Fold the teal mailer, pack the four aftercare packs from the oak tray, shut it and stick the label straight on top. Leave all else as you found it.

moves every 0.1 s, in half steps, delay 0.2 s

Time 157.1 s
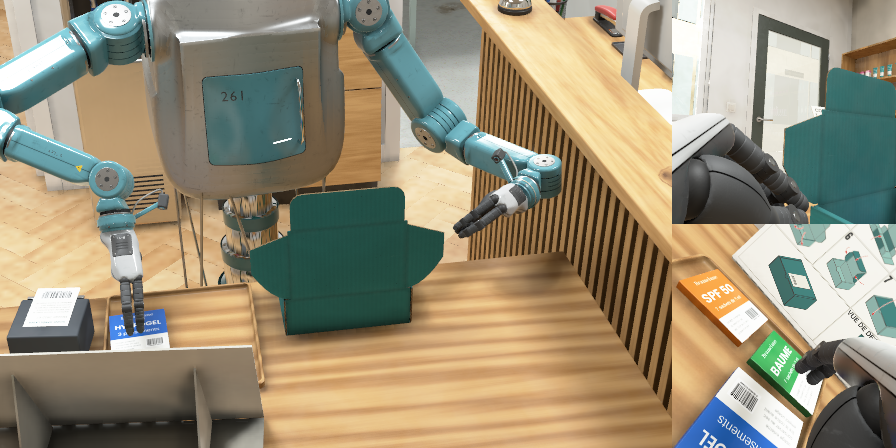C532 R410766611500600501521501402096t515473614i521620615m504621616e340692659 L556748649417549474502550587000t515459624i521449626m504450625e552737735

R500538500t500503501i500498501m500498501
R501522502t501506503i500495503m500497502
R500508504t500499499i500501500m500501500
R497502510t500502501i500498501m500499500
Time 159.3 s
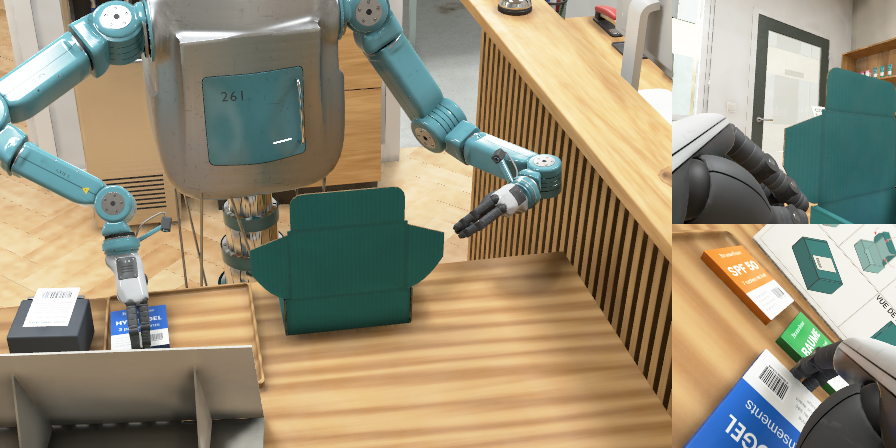C532 R410776613500600500522500402096t515483620i521613619m504613620e342695658 L556748649417549474502550586000t515459624i521449626m504450625e552737735

R500488500i500490504
R500472500500498500500
R501440502500492500500
R500412504500486500500
R499406503500476500500
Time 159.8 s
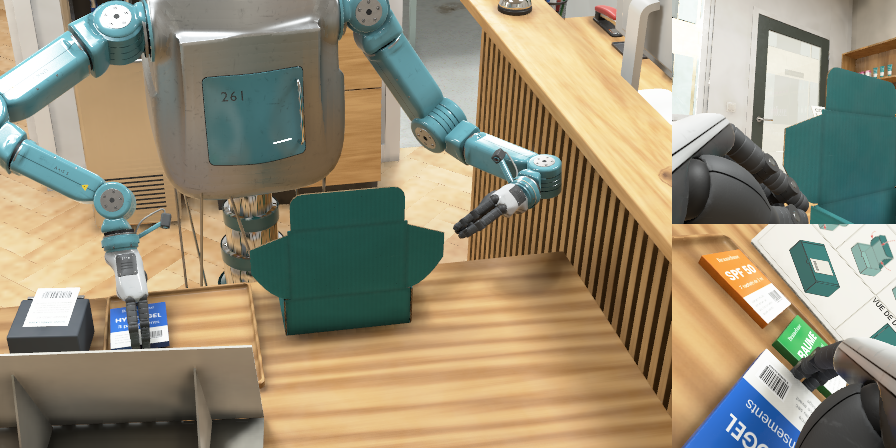C532 R410772613500600501523501403096t515484620i521613620m504613620e340692659 L556748649417549474502550586000t515459624i521449626m504450625e552737735

R504420505500466500500
R520448518500462500500
R540472534500460500500
R556488536500460500500
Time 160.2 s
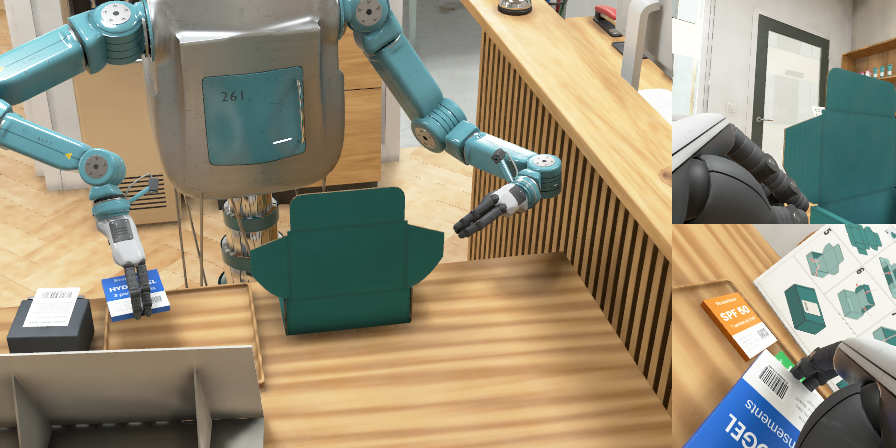C532 R411753614500600500542500409096t515484620i521613620m504613620e335684663 L556748649417549474502550586000t515459624i521449626m504450625e552737735

R567496533500462500500e526502468
R572498529502462499500
R573496526502462499500
R571498527500462500500
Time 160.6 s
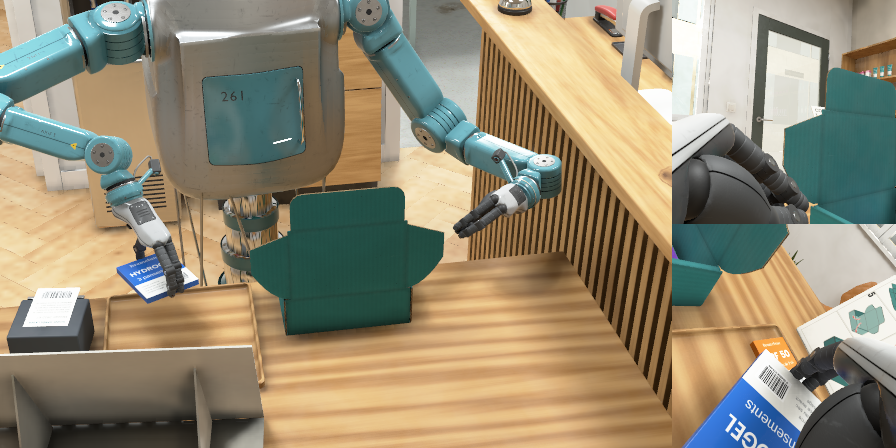C532 R424751621500600500567500425096t515484620i521613620m504613620e340685657 L556748649417549474502550586000t515459624i521449626m504450625e552737735

R571498527500462500500t500510503i499488504
R573498526500460500500
R573498526500460500500
R574498522499462498500
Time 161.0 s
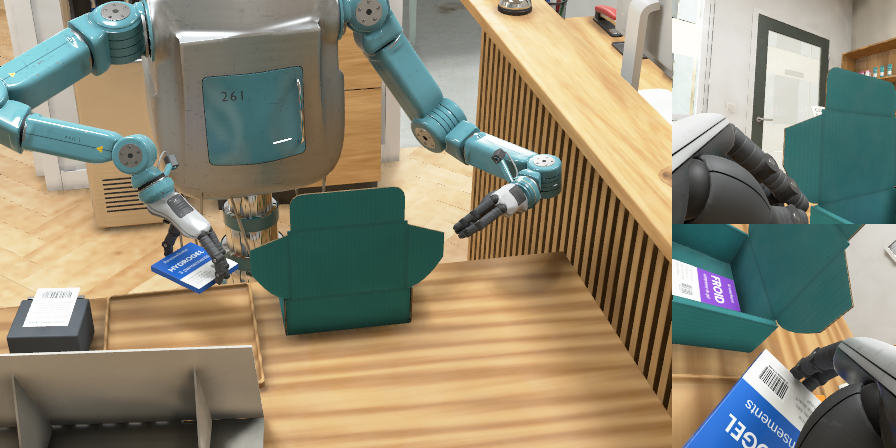C532 R439751627499600500585500447096t515483620i521613620m504613621e349687649 L556748649417549474502550587000t515459624i521449626m504450625e552737735

R574498517501462497500e564496461
R575498515502462499500e570490461
R577498510500462500500e576490463
R578498507500462500500
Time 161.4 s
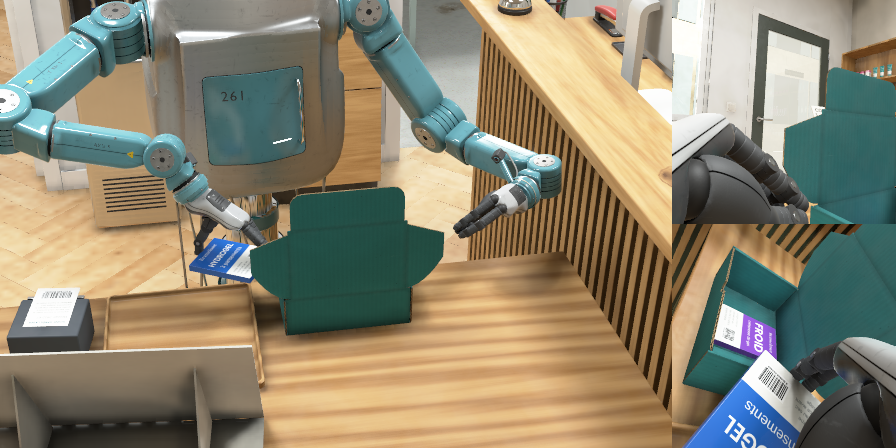C532 R455750631500600500597500474096t515483620i521613620m504613621e363686640 L556748649417549474502550587000t515459624i521449626m504450625e552737735

R578500505500462500500
R580500504499462498500
R584500505499464498500
R595504505500478500500
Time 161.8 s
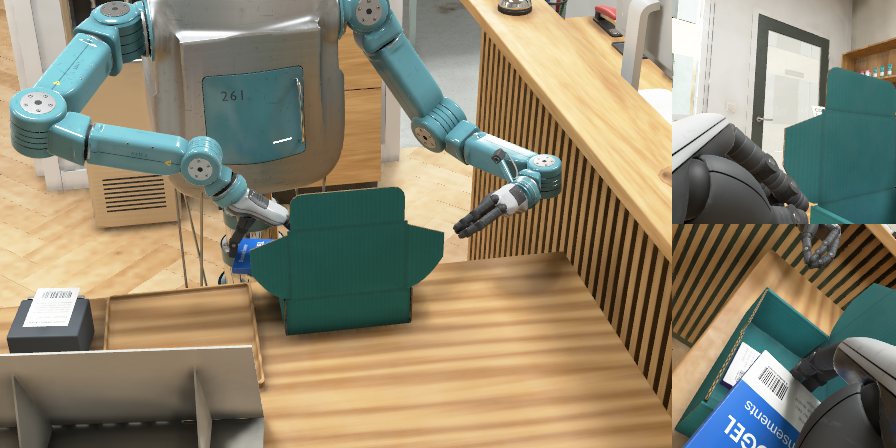C532 R472750633499600500600501503096t515483620i521613620m504613621e381686634 L556748649417549474502550587000t515459624i521449626m504450625e552737735

R601510504500492500500e602510497
R591534502e594522507
R573562499e578538516
R542588498e552554522
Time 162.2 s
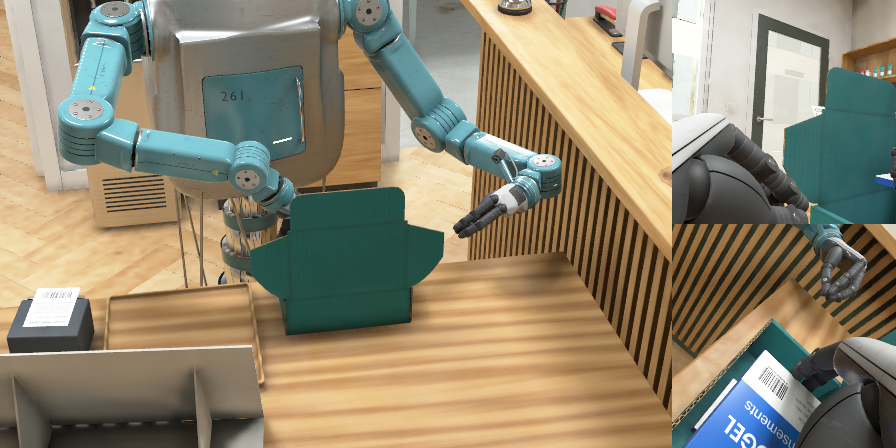C532 R492752634499600501599501517096t515483620i521613620m504613621e402689633 L556748649417549474502550587000t515459624i521449626m504450625e552737735

R516598496e529558523
R501576497e511544517
R497544499t500508503i500492503m500498501e504524509
R499516498t500503501i500497501m500499500
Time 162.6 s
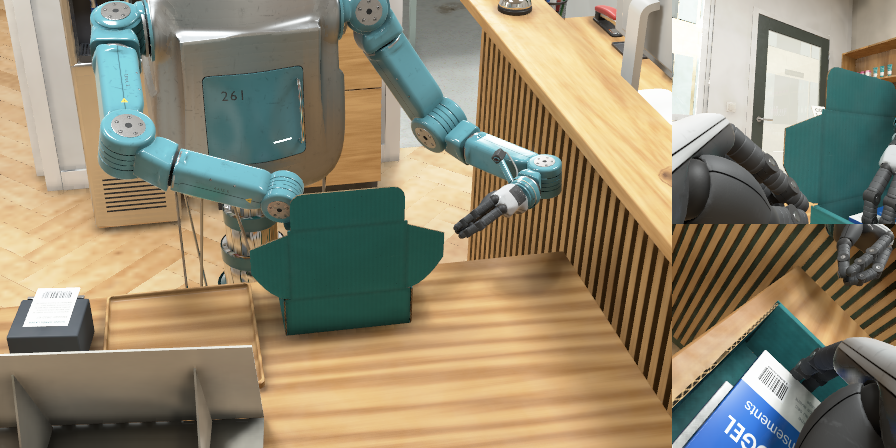C532 R500770633499600501599501516096t515483620i521613620m504613621e410700638 L556748649417549474502550587000t515459624i521449626m504450625e552737735

Rt500500499i500501500m500501500
Rt500500499i500502499m500502499
R498500501t500498499i500502499m500502499
Rt498498499i500502498m500502498
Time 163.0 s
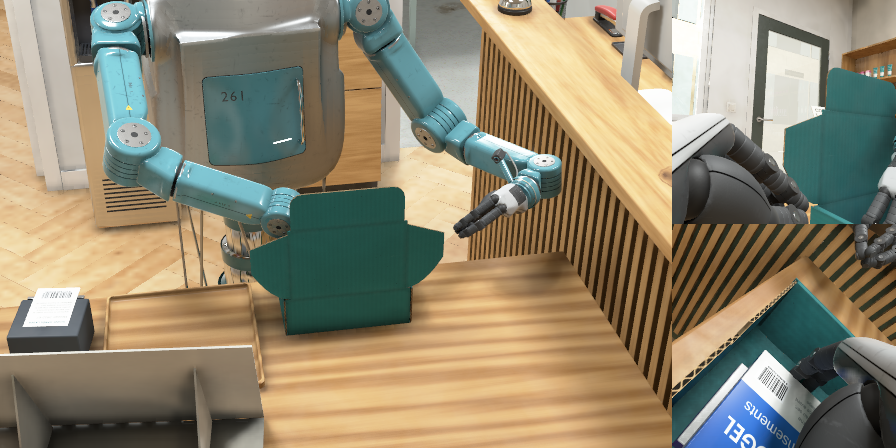C532 R500773633500600500599500516096t515482619i521614619m504614621e411701638 L556748649417549474502550586000t515459624i521449626m504450625e552737735

Rt500494497i500505496m500506496
Rt501493496
Rt500495497
Rt501498498
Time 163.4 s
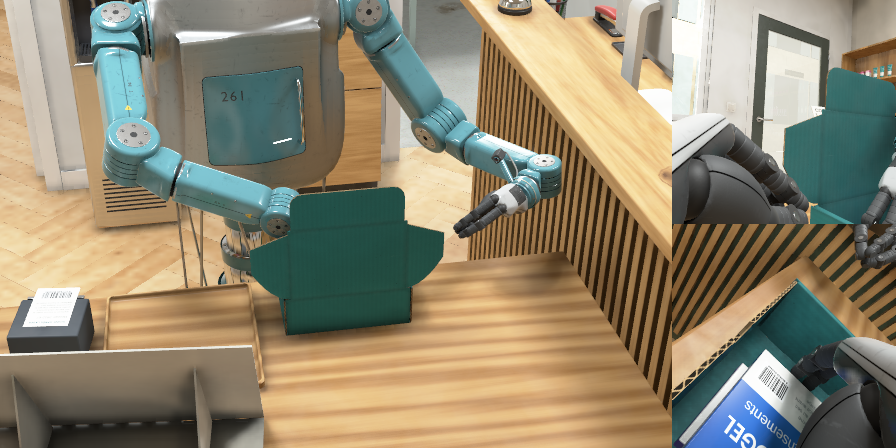C532 R500773633500600500599500516096t514477617i521618617m504618617e410701638 L556748649417549474502550586000t515459624i521449626m504450625e552737735

hold
hold
Rt500499500
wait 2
R499456503t500504503i500495504m500495504
R493412505t500512506i500489507m500489507
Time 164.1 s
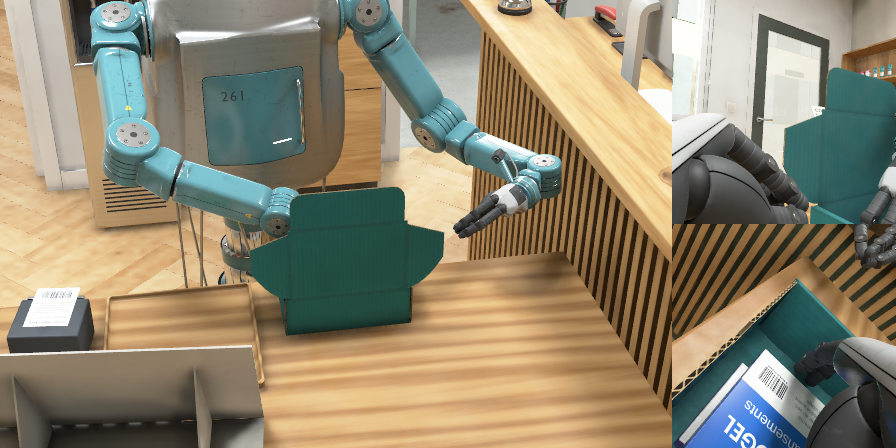C532 R500773633500600500599500516096t515473615i521620615m504621616e410701638 L556748649417549474502550586000t515459624i521449626m504450625e552737735

R469404504t500512507i500488508m500488508
R443424504i500487507m500488506e433448480
R421450497500508500500i500488504m500488503e414458485
R407476495500516500500t500505502i500494502m500495501e403472494
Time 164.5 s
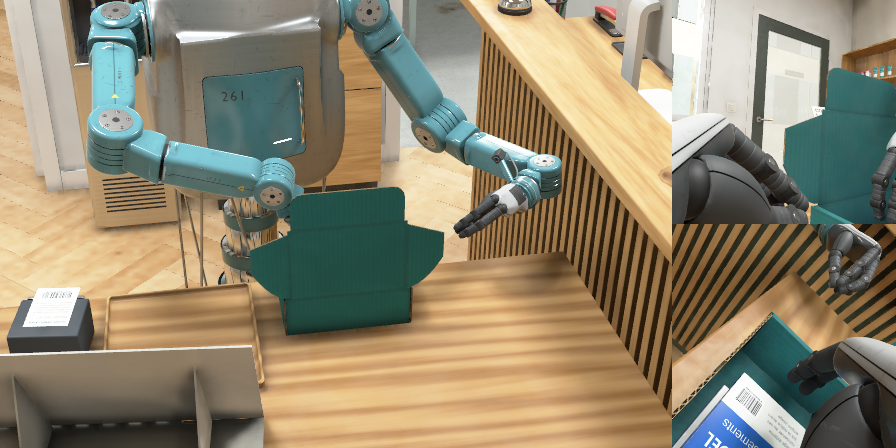C532 R494756634500600500599500516096t515484622i521608623m504608624e401691633 L556748649417549474502550586000t515459624i521449626m504450625e552737735

R401492495503526501500t500506502i500497501m500496500
R405494495502534499500i500499500m500498500
R407498495500538500500
R407500495501538502500t500503501
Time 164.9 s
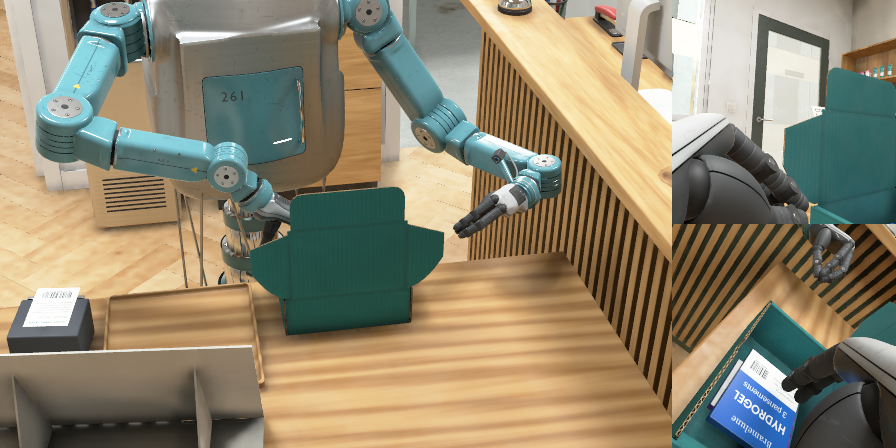C532 R474752633501600500600499498095t515491624i521601626m504601625e379686634 L556748649417549474502550586000t515459624i521449626m504450625e552737735

R406498491503538501500t500505501i500499500m500499500
R406498486503538501500t500502500i499500500
R408498481501538502500i500501500
R410500476500536500500i500501500
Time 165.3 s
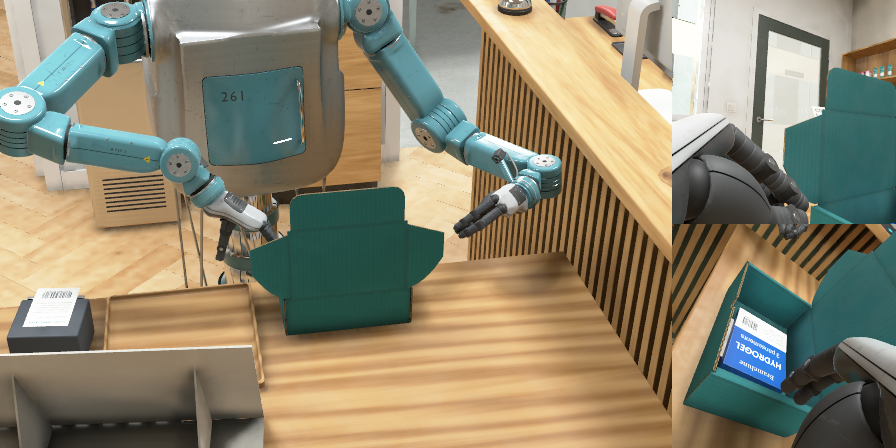C532 R453752631500600500595500469089t515495625i521599626m504600625e359687642 L556748649417549474502550586000t515459624i521449626m504450625e552737735

R411500471500536500500e433488549
R412500469501538502500e440484548
R413500466501538502500e446486548
R413502466500538500500e450484548
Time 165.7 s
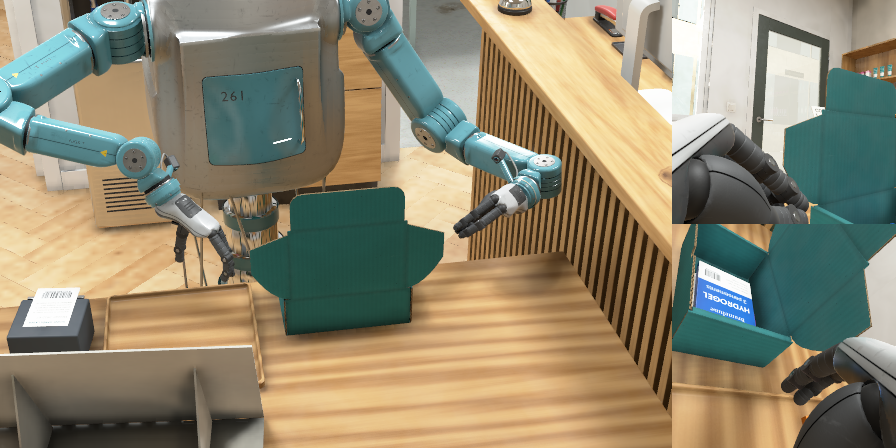C532 R434751625500600500583500444091t515494624i521600625m504599625e344685652 L556748649417549474502550586000t515459624i521449626m504450625e552737735

R415502461500538500500e458488545
R421500454499538503500e469490536
R438502439499538503500
R460502423500538500500
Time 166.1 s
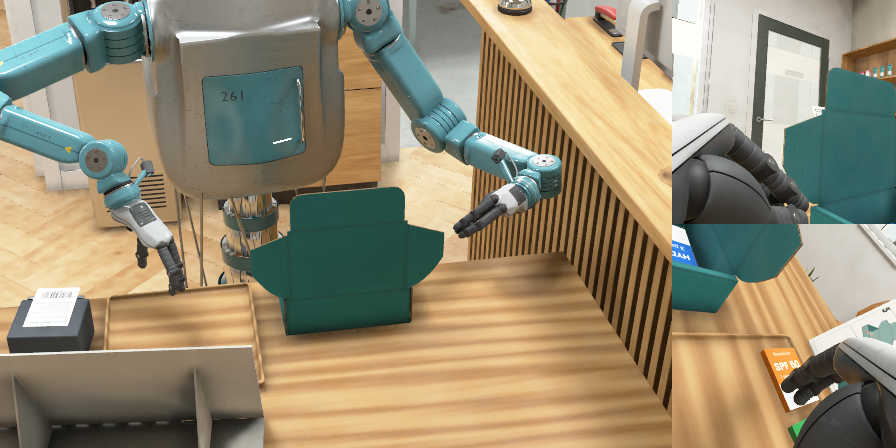C532 R416752617500600500564500423091t515494624i521600625m504599625e335682662 L556748649417549474502550586000t515459624i521449626m504450625e552737735

R486504413500538500500
R504504408500538500500
R514504406498538501500
R515510410498536501500e558514446
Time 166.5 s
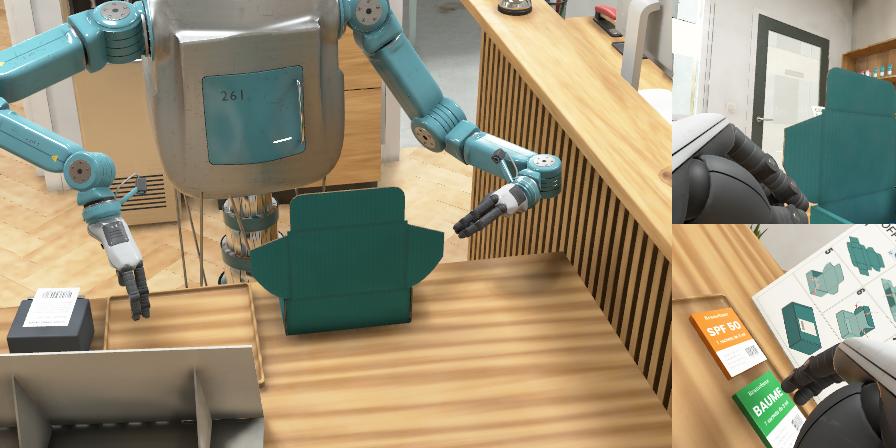C532 R411752599501600501540500408091t515494624i521600625m504599625e340684657 L556748649417549474502550587000t515459624i521449626m504450625e552737735

R515536425498528501500
R512558445498518501500 L500500500
R506546472498508501500
hold
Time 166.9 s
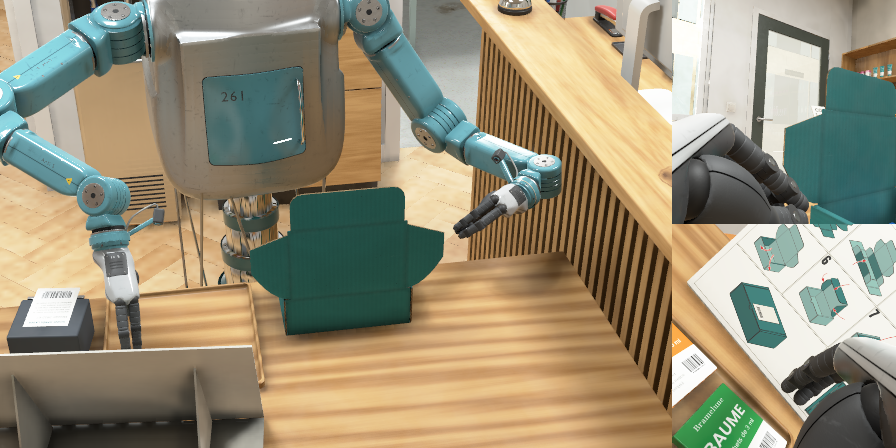C532 R414759583500600501520501402091t515494624i521600625m504599625e351689647 L556748649417549474502550587000t515459624i521449626m504450625e552737735

hold
R503500501500500500500
hold
hold
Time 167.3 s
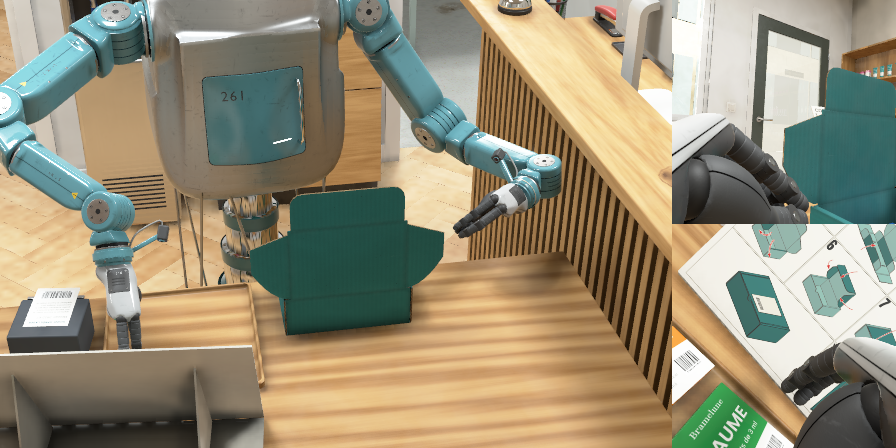C532 R414762582500600500519500402091t515494624i521600625m504599625e353690647 L556748649417549474502550586000t515459624i521449626m504450625e552737735

R499520503
R500540504
R499550503
R499546503
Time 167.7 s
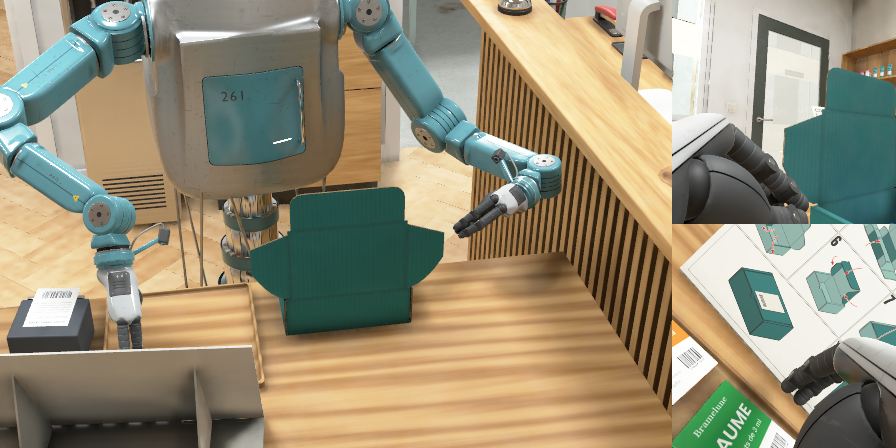C532 R414766582500600500519500402091t515494624i521600625m504599625e353692647 L556748649417549474502550586000t515459624i521449626m504450625e552737735

R501534502
R501518502
R499508507
R496502517
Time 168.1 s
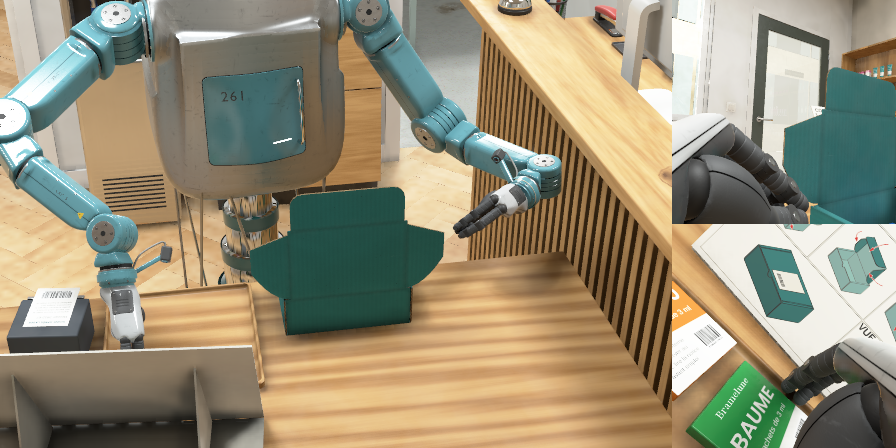C532 R414773583500600500519500402091t515494624i521600625m504600625e355696647 L556748649417549474502550586000t515459624i521449626m504450625e552737735

R494500522
R495500519
R499508507
R502512495
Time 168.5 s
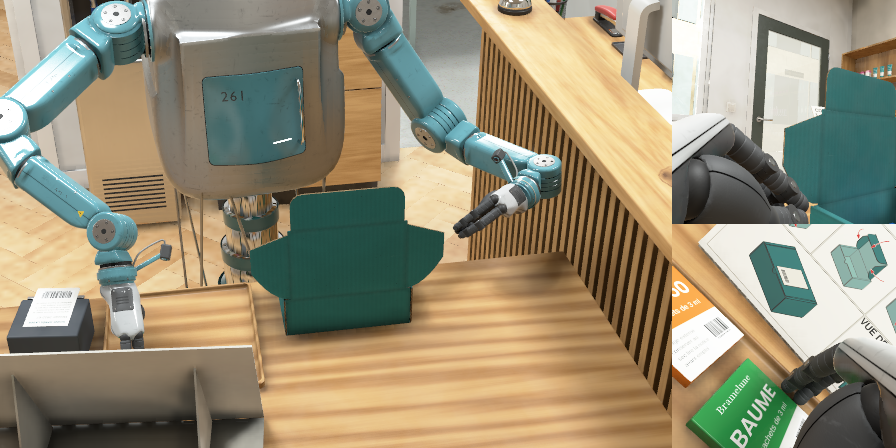C532 R413773587500600500519500402091t515494624i521600625m504600625e353696649 L556748649417549474502550586000t515459624i521449626m504450625e552737735

R503508492
R501502497
Rm500501500
Rt500504500i500497500m500497500
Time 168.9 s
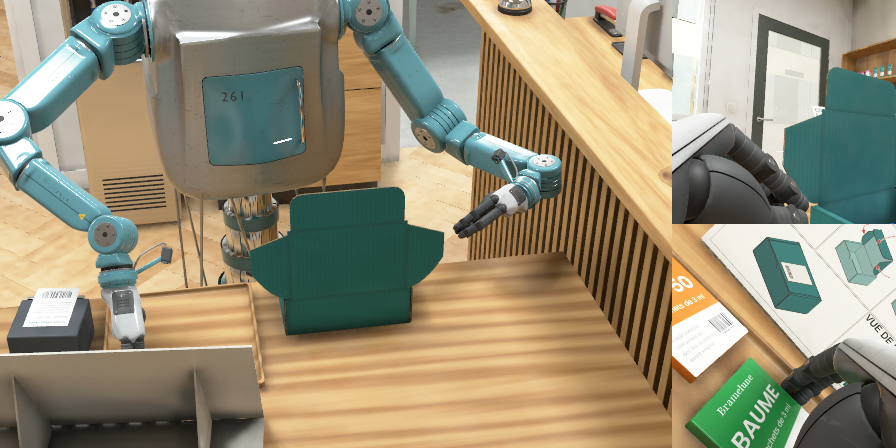C532 R413775586500600500519500402091t515494624i521600625m504599625e354697648 L556748649417549474502550586000t515459624i521449626m504450625e552737735

Rt500509500i500492500m500492500
Rt500513500i500489500m500488500
Rt500511500i500489500m500488500
Rt500505500i500496500m500495500
Rt500505500i500499500m501500500
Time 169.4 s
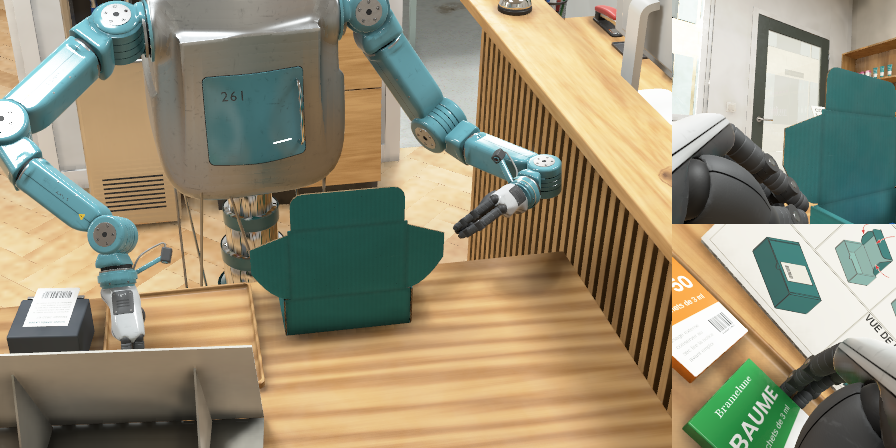C532 R413775586500600500519500402072t515503624i521591626m504591625e354697648 L556748649417549474502550586000t515459624i521449626m504450625e552737735

Rt500512500i500496500m500499499
Rt500518500i500492501m500496500
Ri500490501m500494500
Rt501517499i500488500m500492499 Li500502499
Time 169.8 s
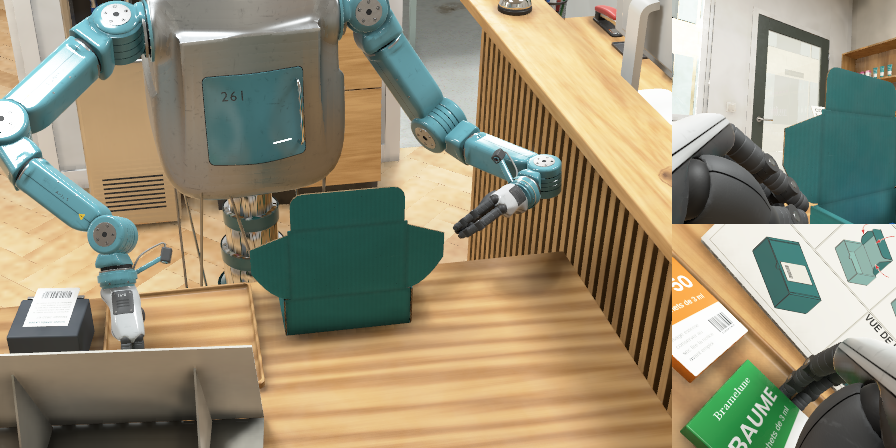C532 R413775586500600500519500402070t515506624i521591625m504591625e354697648 L556748649417549474502550586000t515459624i521449626m504450625e552737735

Rm500492499
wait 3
R500488500e498488496
R500472500 Li500503499
R499438503500496500500
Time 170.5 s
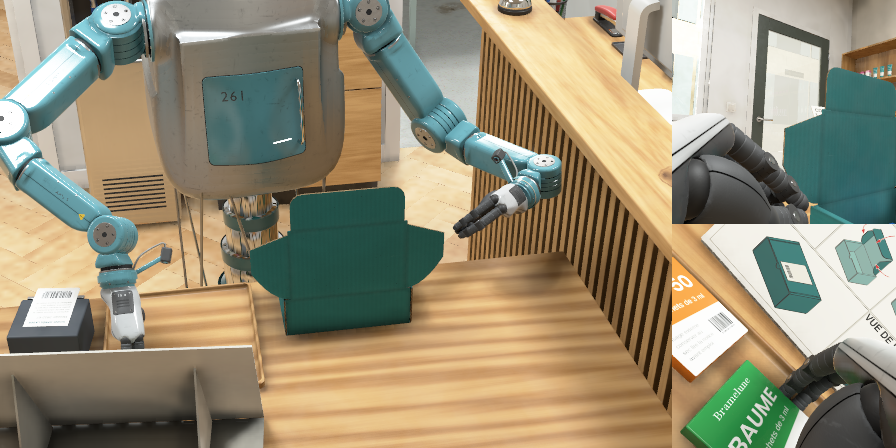C532 R413775586500600500519500402069t515505624i521590625m504590625e353696648 L556748649417549474502550586000t515459624i521449625m504450625e552737735

R499410509500490500500
R496410523500478500500
R493430537500466500500
R490458556502462499500
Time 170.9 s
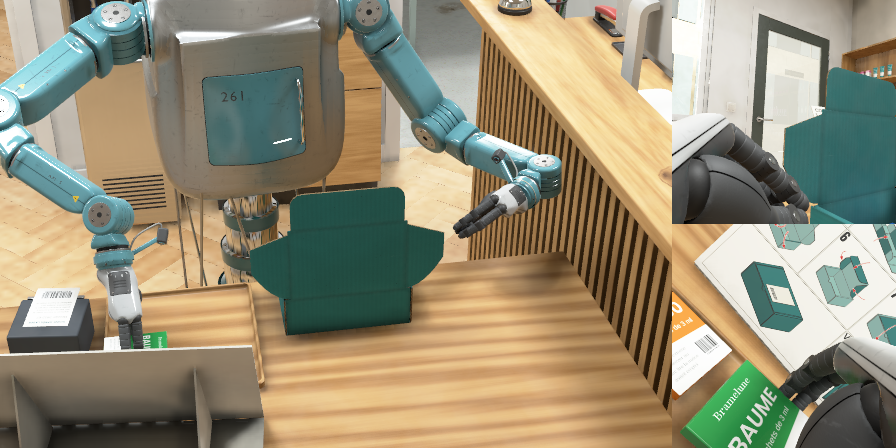C532 R413760587500600500524500403069t515505624i521590625m504590625e347688650 L556748649417549474502550586000t515459624i522449625m504450625e552737735

R489480574502462499500
R489492584500462500500
R492496585500460500500e462480544
R507498581503460501500 Li499503499
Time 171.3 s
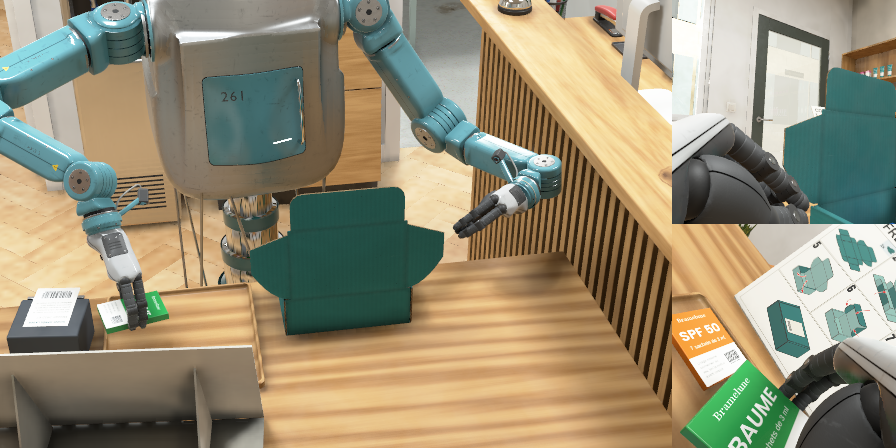C532 R411752600500600499549499413069t515505624i521590625m504590625e337683659 L556748649417549474502550586000t515459624i522449625m504450625e552737735

R528498575503462501500
R551500561502462499500
R567498544502462499500
R578498533500462500500
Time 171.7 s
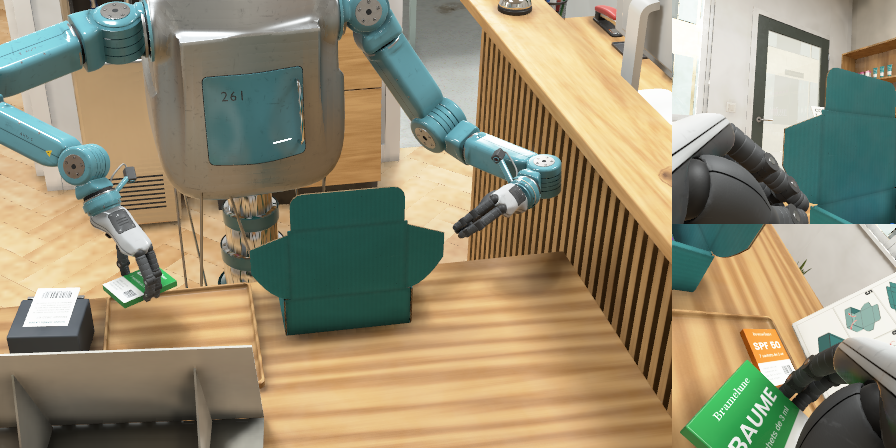C532 R414751617500600500572500431069t515505624i521590625m504590625e335681663 L556748649417549474502550586000t515459624i521449625m504450625e552737735

R581498530500462500500
R579498530502462499500e551504449
R579498530502462499500e555500450
R580496528500462500500
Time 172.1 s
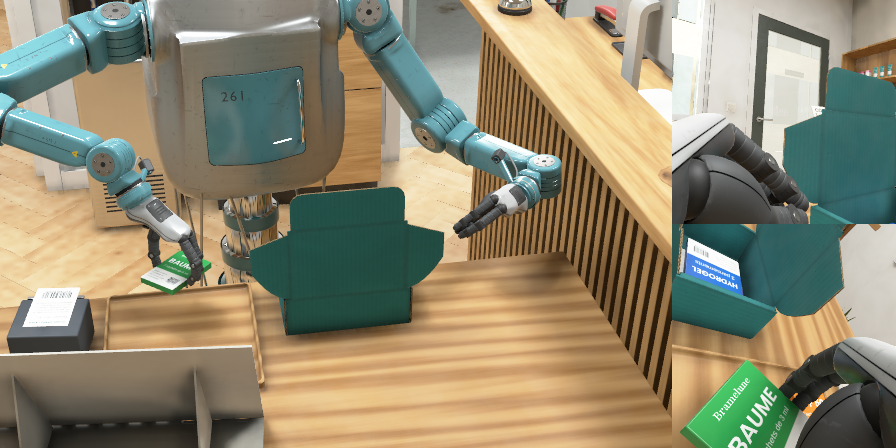C532 R431751624500600500589500454069t515505624i521590625m504590625e344683653 L556748649417549474502550587000t515459624i521449625m504450625e552737735

R582496527500462500500
R583498523500462500500
R583498518500462500500
R585498513499462498500
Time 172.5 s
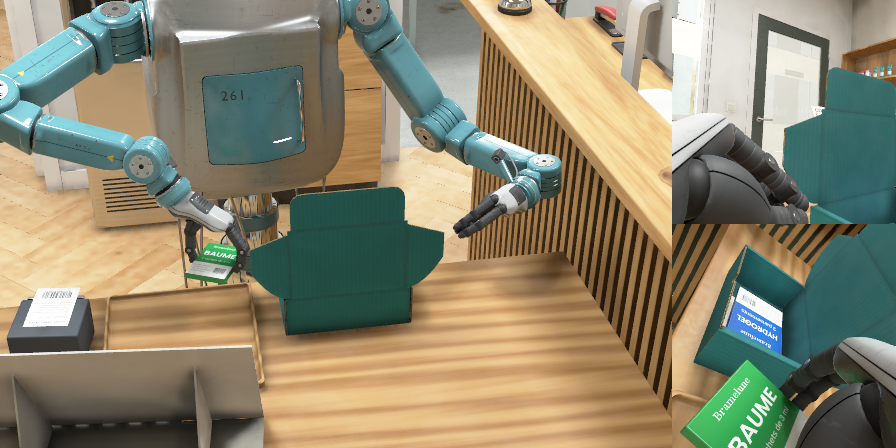C532 R448750630499600500598501481069t515505624i521590625m504590625e358684642 L556748649417549474502550587000t515459624i521449625m504450625e552737735

R585500508499462498500e587500465
R593500505500470500500e596502470
R602500506500478500500e602508476
R606502507e604510484
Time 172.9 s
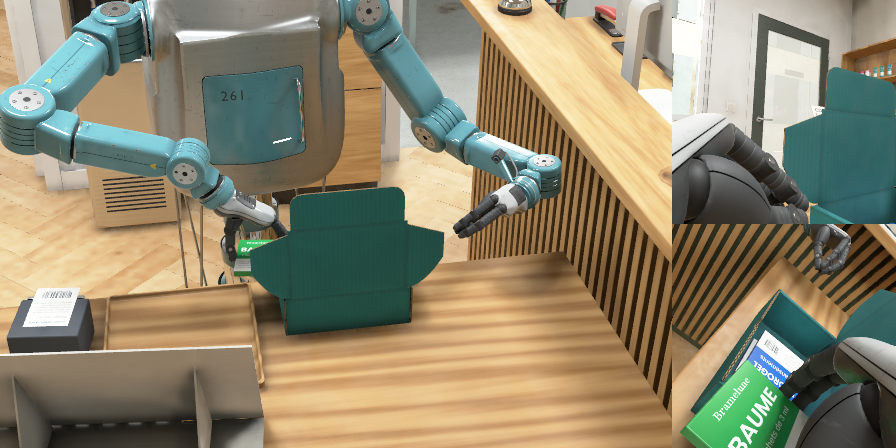C532 R467750633500600500600500509069t515505624i521590625m504590625e377685634 L556748649417549474502550587000t515459624i521449625m504450625e552737735

R605506505e603512493
R602520502499500498500t502518499i499490500m500494500e600518502
R590540503
R558570498
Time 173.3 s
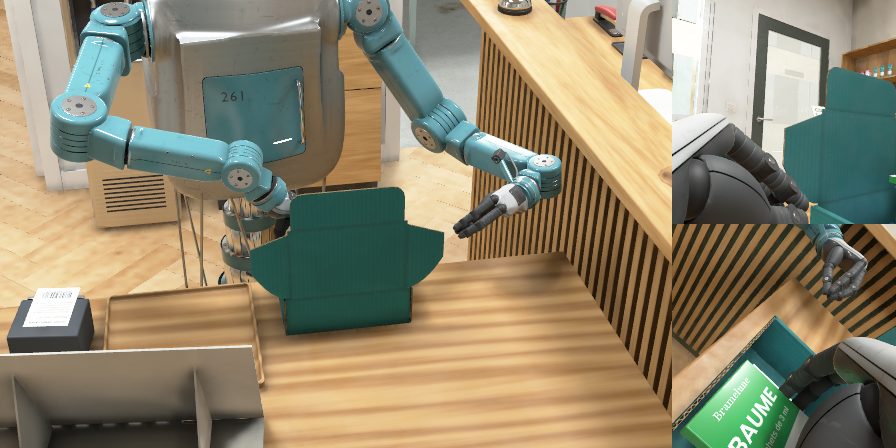C532 R489751634499600500599501516069t515505624i521590625m504590625e399688633 L556748649417549474502550587000t515459624i521449625m504450625e552737735

R524590495
R502574495
R499542498t500513500i500492500m500495500
R499518498t500504500i500497500m500498500
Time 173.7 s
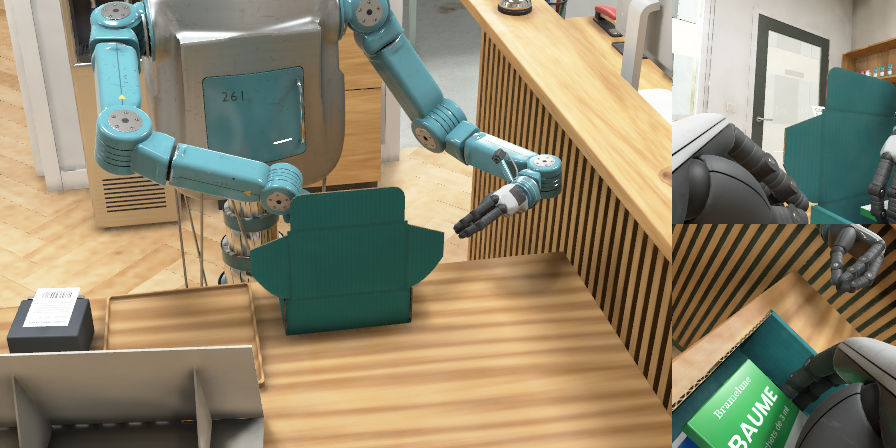C532 R500766633500600501599500516069t516506624i521590625m504590625e409698636 L556748649417549474502550587000t515459624i521449625m504450625e552737735

Rt500499500i500501500m500501500
Rt500499500i500501500
Rt500499500i500502500m500502500
Rt500498500i500502500m500503500
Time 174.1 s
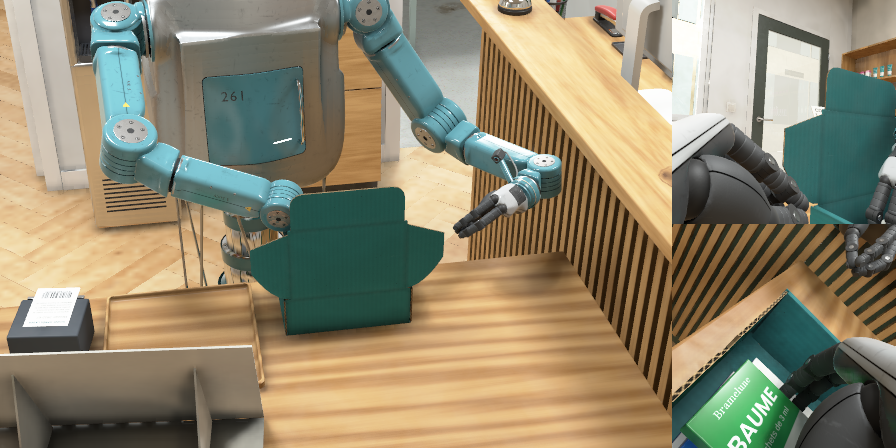C532 R500770633500600500599500516072t516504624i521591625m504590625e409699637 L556748649417549474502550586000t515459624i521449625m504450625e552737735

Rt500494500i500506500m500507500
Rt499492500i500507500m500510500
Ri500504500m500510500
Rm500508500
hold
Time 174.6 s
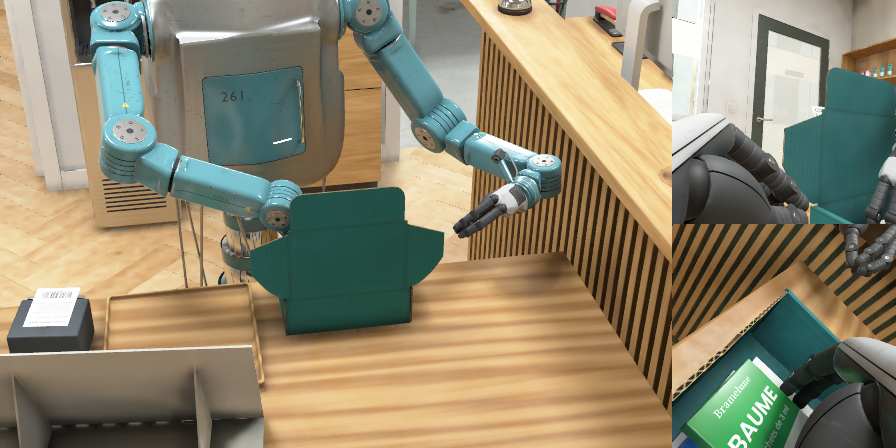C532 R500770633500600500599500516087t516496624i521599625m504598625e409699637 L556748649417549474502550586000t515459624i521449625m504450625e552737735

hold
Rt500501500m501500500 Li500502499
hold
Rm500498500
hold
Rm500497500
R498492501t500497500i500503500m500500501
R495454504t500491499i500508499m500507500e488466487
